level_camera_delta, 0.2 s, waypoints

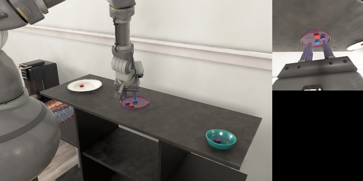R -30 429 965, 9 83 55, -99 0 16, 36. Camera 1137, 0 38 92, 100 1 0

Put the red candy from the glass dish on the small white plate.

R503509505501501499500
